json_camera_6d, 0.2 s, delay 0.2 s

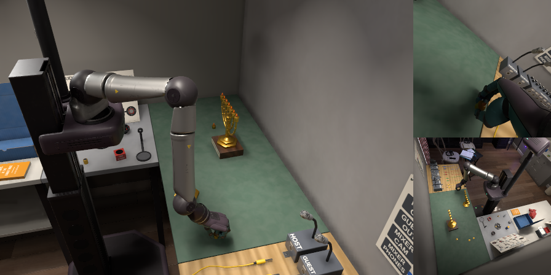R 36 356 1179, 0 82 57, 97 -13 20, 11, tips 15 32 124, 24 57 125, 5 58 125, -9 41 58, -21 40 52. Base. Camera 1024, 0 -82 -58
{"arm": {"position": [0.036, 0.356, 1.179], "rotation": [-0.240, -0.557, 0.795, 0.971, -0.135, 0.198], "gripper": 0.011, "thumb": [0.015, 0.032, 0.124], "index": [0.024, 0.057, 0.125], "middle": [0.005, 0.058, 0.125], "ring": [-0.009, 0.041, 0.058], "little": [-0.021, 0.040, 0.052]}, "base": [0.000, 0.000, 0.000]}

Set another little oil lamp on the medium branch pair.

{"arm": {"position": [0.034, 0.342, 1.174], "rotation": [-0.231, -0.560, 0.796, 0.973, -0.128, 0.192], "gripper": 0.000, "thumb": [0.015, 0.046, 0.120], "index": [0.022, 0.049, 0.122], "middle": [0.005, 0.051, 0.122], "ring": [-0.010, 0.042, 0.057], "little": [-0.022, 0.042, 0.051]}, "base": [0.000, 0.000, 0.000]}
